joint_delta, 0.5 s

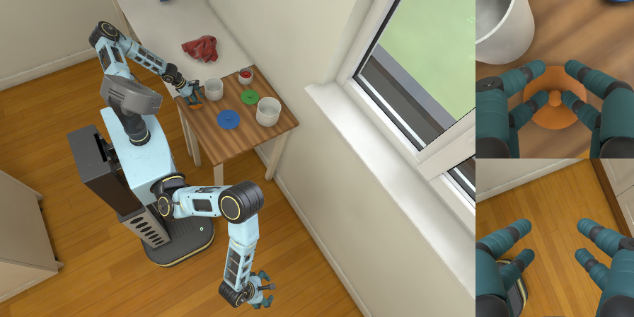R joints 143 23 102 126 95 55 136, 224 -585 960, 49 -18 -85, -34 -94 1, 45, tips 19 -31 131, 19 30 131, -19 31 131, -19 -31 131. L joints 13 103 -56 124 -103 16 -91, 378 354 833, 45 -28 -85, -53 -85 0, 18, tips 19 17 131, 19 -17 131, -19 -14 130, -19 15 130. Torso joints 699. Base. Camera 78 -566 2125, 23 37 -90, 89 -46 4

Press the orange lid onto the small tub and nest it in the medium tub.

R500501499500500501500501i500500500m500500500r500500500 L550608534564697533389499t500500499i500499500m500511495r500488495 B500500500
